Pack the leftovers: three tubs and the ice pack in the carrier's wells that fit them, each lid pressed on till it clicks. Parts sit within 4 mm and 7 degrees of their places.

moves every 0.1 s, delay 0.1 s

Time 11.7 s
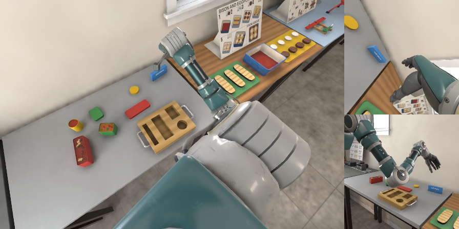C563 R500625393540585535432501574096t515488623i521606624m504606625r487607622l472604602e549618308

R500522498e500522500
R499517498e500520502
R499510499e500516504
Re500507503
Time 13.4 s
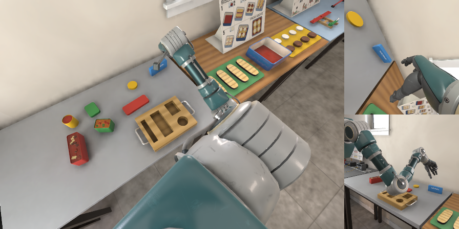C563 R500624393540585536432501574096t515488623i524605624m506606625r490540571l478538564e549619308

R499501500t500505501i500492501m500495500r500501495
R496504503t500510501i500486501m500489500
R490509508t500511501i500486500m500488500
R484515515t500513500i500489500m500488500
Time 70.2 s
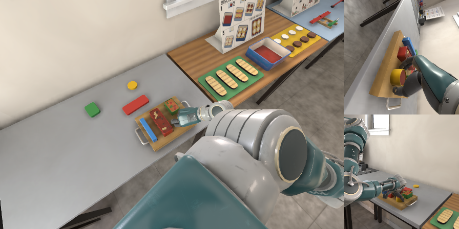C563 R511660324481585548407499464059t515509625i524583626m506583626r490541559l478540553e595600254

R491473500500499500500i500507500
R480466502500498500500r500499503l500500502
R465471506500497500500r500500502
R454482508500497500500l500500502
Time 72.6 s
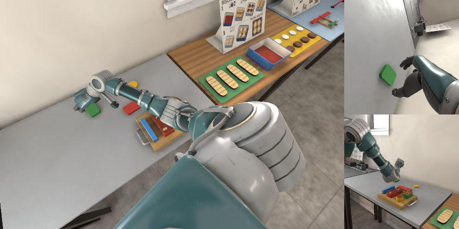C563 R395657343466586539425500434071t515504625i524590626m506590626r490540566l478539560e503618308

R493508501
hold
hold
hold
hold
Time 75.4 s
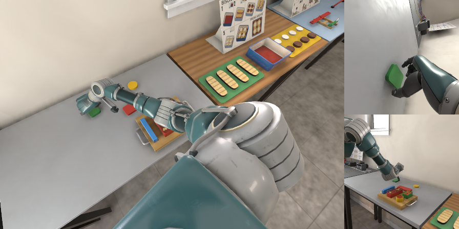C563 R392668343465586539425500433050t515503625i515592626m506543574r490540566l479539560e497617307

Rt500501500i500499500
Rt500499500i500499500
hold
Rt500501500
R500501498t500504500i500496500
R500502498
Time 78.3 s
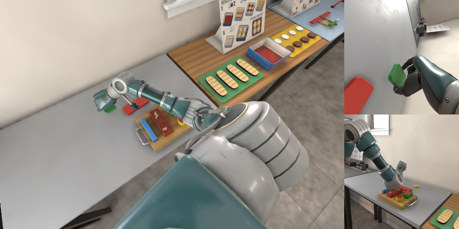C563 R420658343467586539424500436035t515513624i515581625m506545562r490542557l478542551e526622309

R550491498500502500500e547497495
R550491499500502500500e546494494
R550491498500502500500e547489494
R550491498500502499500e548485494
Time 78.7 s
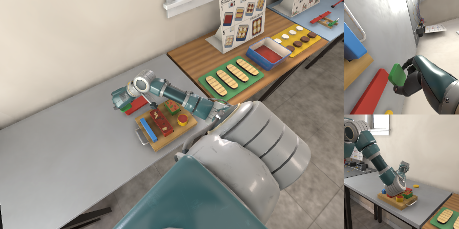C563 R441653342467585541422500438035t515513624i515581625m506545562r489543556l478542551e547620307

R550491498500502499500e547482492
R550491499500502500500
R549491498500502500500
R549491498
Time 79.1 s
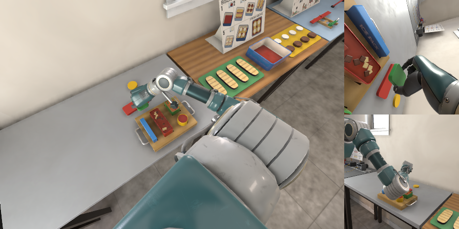C563 R463649342469585542420500440035t515513624i515581625m506545562r489543556l478542551e567613303

R550491498500502499500e541474482
R550492498e537477476
R549497498500502500500
R547502499
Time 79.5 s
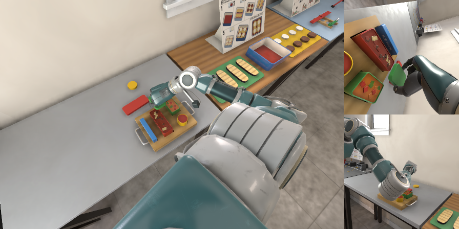C563 R484646342470585542419500442035t515513624i515581625m506545562r489543556l478542551e585602296

R535509499500501499500
R519514499
R506512500
hold
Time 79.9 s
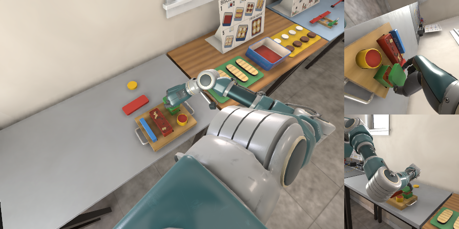C563 R499648342470585543418500443035t515513624i515581625m506545562r489543556l478542551e592598286

hold
R499500499
hold
R500500499
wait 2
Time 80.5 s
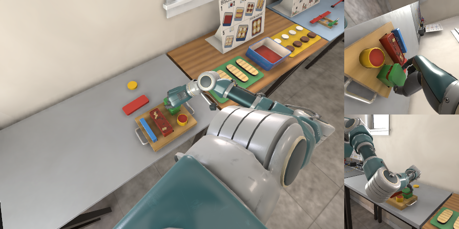C563 R499650342471586543418500443035t515513624i515581625m506545562r489543556l478542551e592599285

Ri502477496
R499501499t502529494i503471494
R499504499i503470493
R499505500t502530493
R499506500
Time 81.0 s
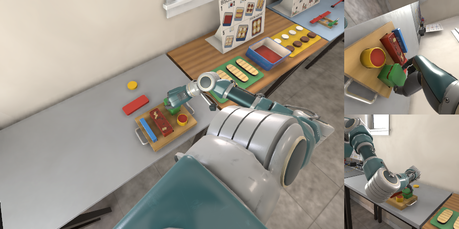C563 R499651342471586543418500443034t515513624i514580625m506545562r489543556l478542551e592599285

R499506499500499501500
R500505499
R500504499500500500500
R499505499
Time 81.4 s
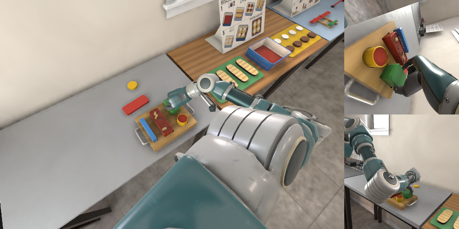C563 R499653342470585542418499442034t515513624i514580625m506545562r489543556l478542551e591600285

R499505499
R499505499
R500505499
hold
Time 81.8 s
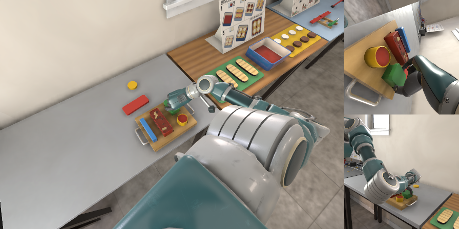C563 R499656342470585542418500442034t515513624i514580625m506545562r489543556l478542551e591601285

hold
R499502499t503531493i505468492
R499503499t503532493
R500504499i504467492
R500505499
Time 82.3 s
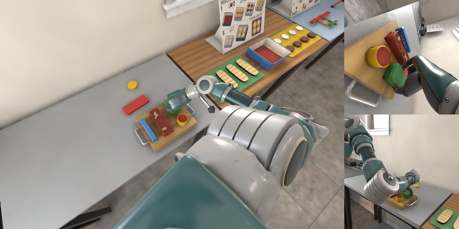C563 R499656342470585543418500442034t514514624i515580625m506545562r489543556l478542551e591601285

hold
hold
R499505500
hold
hold
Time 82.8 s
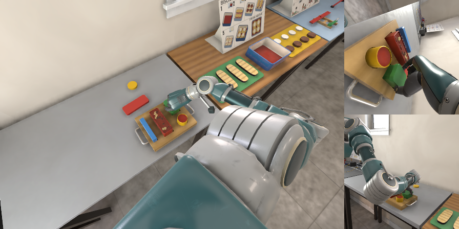C563 R499656342469585543418500442034t513513624i514580625m506545562r489543556l478542551e590601285

R499505500
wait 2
R499499500t504525496i503475496
R499498500t501509499i501491499
Rt500499500i500501500
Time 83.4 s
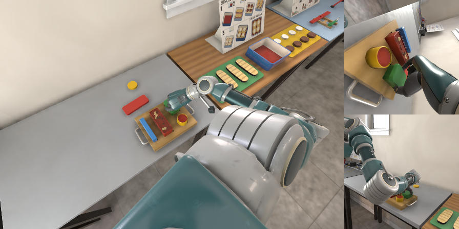C563 R499656342470585542418500442034t513513624i514581625m506545562r489543556l478542551e591601285

Rt499499500i500501500
Rt499498500i500501500
Rt500498500i500501500
Rt500494500i500505500m500500502r500499501l500499501
Rt501493500i501508500m500499506r500499504l500500503
Rt502495500i501505500l500499504
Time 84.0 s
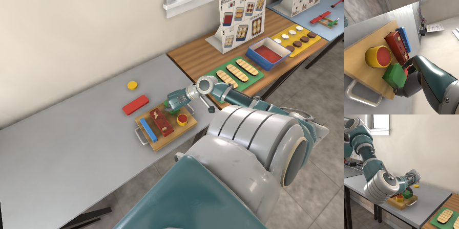C563 R499656342470585542418500442043t513507624i514586625m506544564r490542557l478541552e591601285

Ri501501500m500500506r500499507
Rt501500500m500500506l501498504
R499500500m500500505r500499505
Rr500500502l501499503
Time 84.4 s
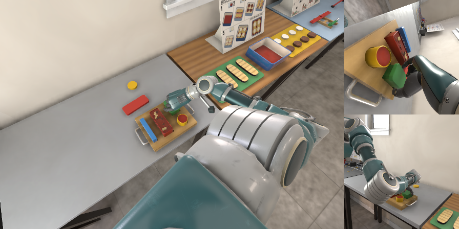C563 R499656342470585542418500442047t515504624i515589625m506544572r490540564l478540557e591601285

hold
R499496498t500499500i500501500
R500489498
R494482502500501501500
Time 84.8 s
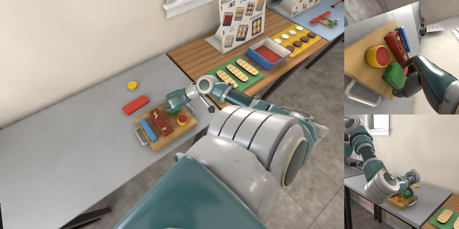C563 R499655342470585542418500443048t515504624i515589625m506544574r490540566l479539559e591601285

R483478510500503501500
R470482520500506500500
R461493526500511499500
R457502529500514499500
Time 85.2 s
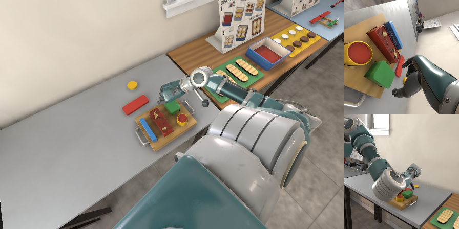C563 R490648348473585544414499448048t515504624i515590625m506544574r490540566l479539559e588600292

R457507529500516500500e461526521
R457509528500517500500e455531514
R457510526500518500500e450532510
R456510527500518500500e446530507
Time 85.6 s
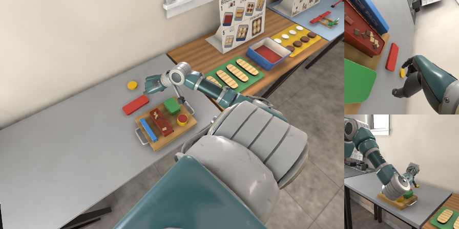C563 R473651361485586549405500470048t515504624i515590625m506544574r490540566l479539559e572610302

R456510528500518500500e442526505
R457510528500517500500e440521505
R457511527500516500500
R459513526500515500500
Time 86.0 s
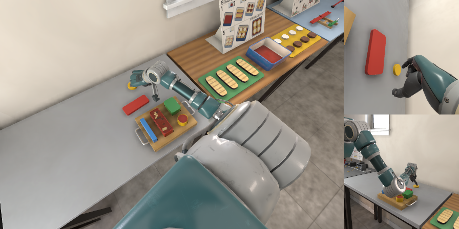C563 R456656374499586550400501496048t515504624i515590625m506544574r490540566l479539559e548621305

R462513524501513500500
R470514518501509500500
R481513510
R492510503
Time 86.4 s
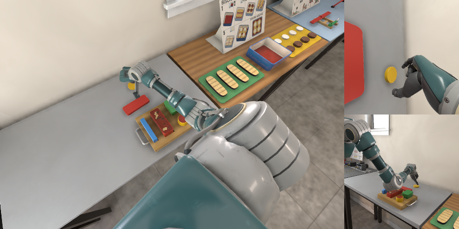C563 R442661384507586550401501512048t515504624i515590625m506544574r490540566l479539559e526623307

R498505500
hold
hold
hold
R500500498
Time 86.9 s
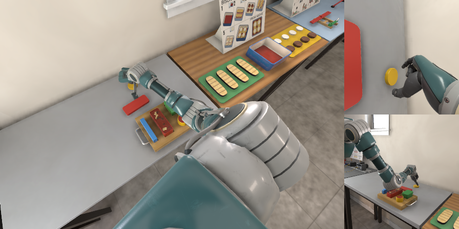C563 R440663385507586550401501512048t515504624i515590625m506544574r490540566l479539559e523623307

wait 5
R501499498
hold
hold
hold
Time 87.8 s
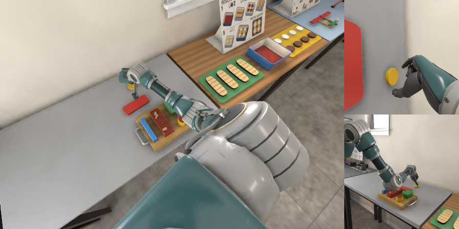C563 R441664385507586550401501512048t515504624i515590625m506544574r490540566l479539559e523623307

R500505498
R500511498
R500514498
R500513499
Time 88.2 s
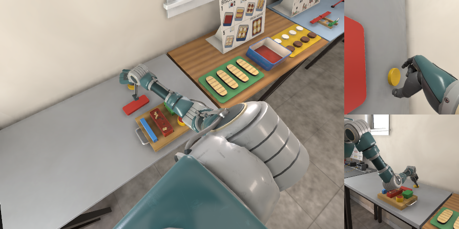C563 R441667385507586550401501512048t515504624i515590625m506544574r490540566l479539559e523623307

R500508499
hold
hold
R500500498t500503500i500497500
R500501498t500505500i500495500
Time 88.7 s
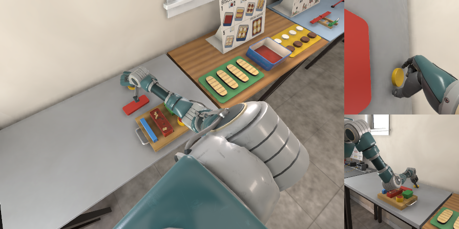C563 R441670385507586550401501512048t515504624i515590625m506544574r490540566l479539559e523624306

Rt500505500i500495500
R500500499t500505500i500495500
Rt500505500i500495500
Rt500504500i500495500
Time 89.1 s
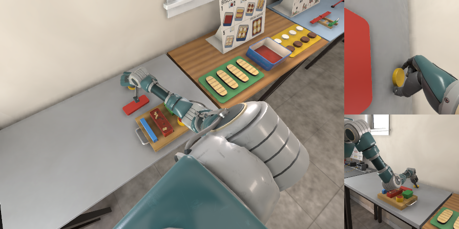C563 R441670385507586550401501512039t515510624i515583625m506544574r490540566l479539559e523624306

Rt500504500i500495500
Rt501504500
Rt501512499i501488499m500500498r500500498l500500498
Rt502519498i502481498m500500497r500500497l501500497
Rt501520497i502480497m500500497
Rt501522497i502479496m500500497r500500497l501501498
Rm500500497r500500497l501501498
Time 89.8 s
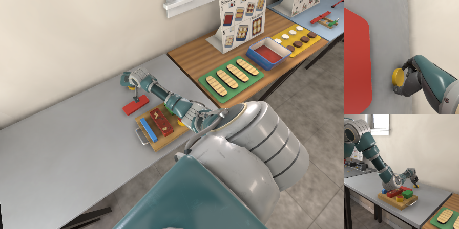C563 R441670385507586550401501512034t515512624i515579625m506544570r490540563l479539556e523624306

Rm500500497l500500498
R501498498t502522497m500500497r500500497l500500498
R502492497
R504485495m500500497r500501497l500501498
R512479488500499500500
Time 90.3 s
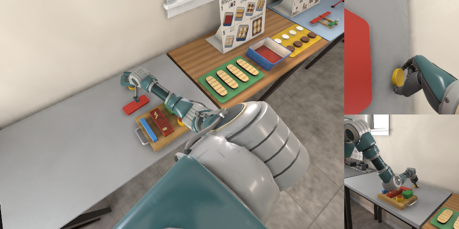C563 R441669384507586550401501512034t515512624i514579625m506544566r490540559l479540553e523624306

R522477480500497500500
R530479474500496500500m500501498r500501499l500501499e538503489
R533483470500494500500e542501487
R534485468500493500500
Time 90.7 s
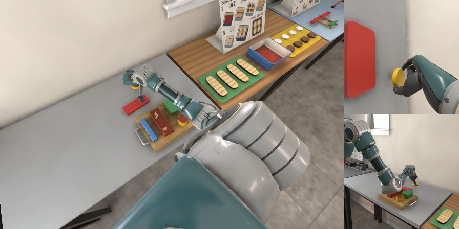C563 R449660377505586551400501509035t515512624i514579625m506544564r490541557l478541552e535625303

R535487468500493500500r500501499
R536488469500493500500
R536488469499492499500
R535487468499492499500e546483488
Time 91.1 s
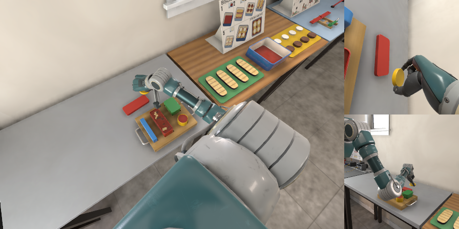C563 R464655365500586552400500498035t515512624i514579625m506545563r490542556l478542551e555623298

R535487468499492500500e546480486
R535488469500491500500e547475485
R536488469500491500500e546471485
R535488469500492500500e544468482
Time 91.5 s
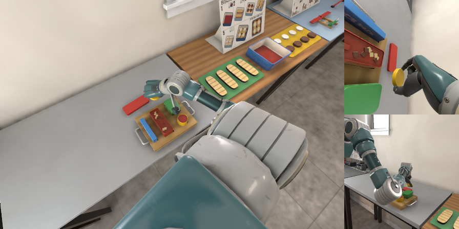C563 R478649352493586551401501486035t515512624i514579625m506545563r490542556l478542551e575614292

R535488469500492500500e541466479
R535487469500492499500e538465476
R536489469499493499500e534465471
R535492469499493500500t501523497e529468464
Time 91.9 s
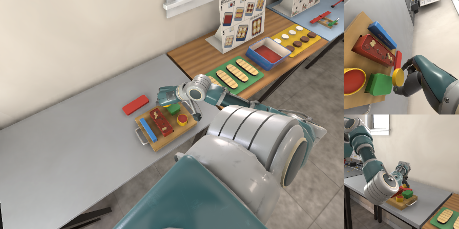C563 R493644339487586549404501474035t515512624i514579625m506545563r490542556l478542551e592600283

R535496470500494500500e519481452
R531507473500495499500e506499445
R525517477500496499500e496510448
R514521486500497499500e490515464
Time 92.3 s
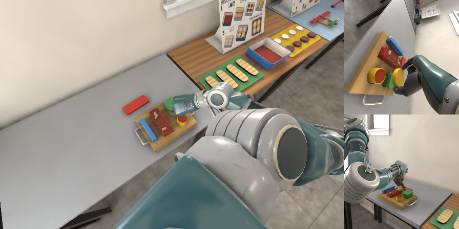C563 R507643326482586548406500465035t515512624i514579625m506545563r490542556l478542551e600593264

R505519495e491513483
R499511500
R498504501t500522497
hold
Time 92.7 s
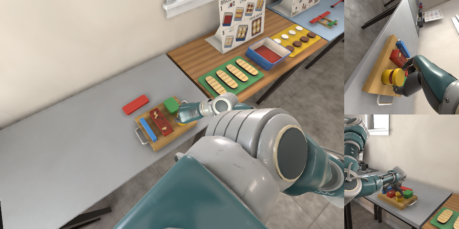C563 R512649323481586547407501462035t515512625i514579625m506545563r490542556l478542551e597597254

hold
R499500499
hold
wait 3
R498500501
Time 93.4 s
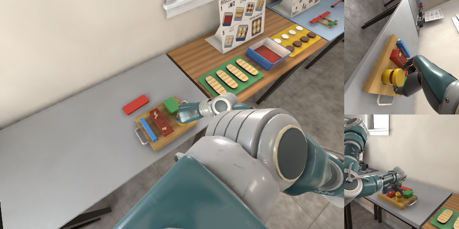C563 R512650323482586547407501462035t513512624i514579625m506545563r490542556l478542551e597598254

hold
hold
hold
R498502499t503529494i503473494
R498504499500500501500t503531494i503472494
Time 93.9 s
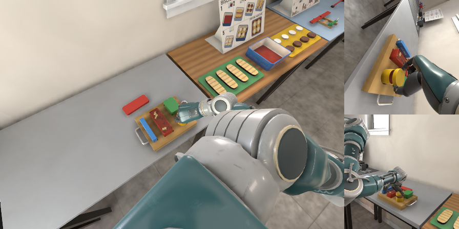C563 R511650323482586547407501462035t513512624i514579625m506545563r490542556l478542551e597598254

R498505500t503531493i504471493
R498505500
R498505499499500500500
R499506499
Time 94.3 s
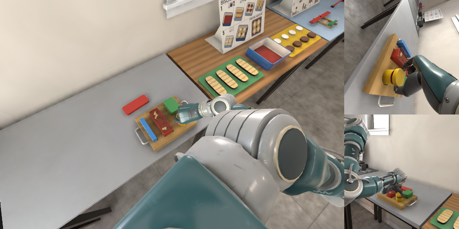C563 R511652323481586547407500462034t514513624i515579625m506545563r490542556l478542551e596598254

R499505500
R498505500
R498505499
R499505499
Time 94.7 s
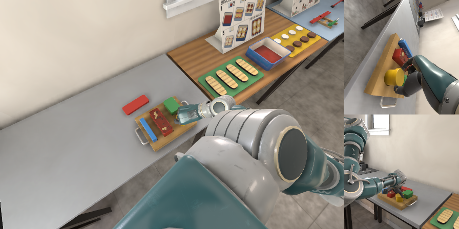C563 R511654323481587546407500462034t514513624i516579625m506545563r490542556l478542551e596599255

R499506499t505530494
hold
hold
R498500500
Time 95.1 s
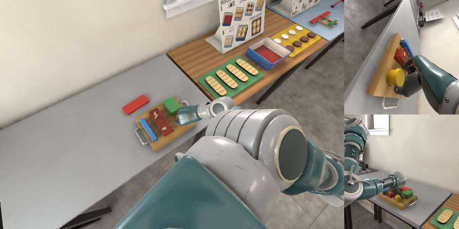C563 R511656323481586546407500462035t513512624i516579625m506545563r490542556l478542551e595600254

hold
hold
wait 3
R498502499t505533492i503470492
R498503499t505534492
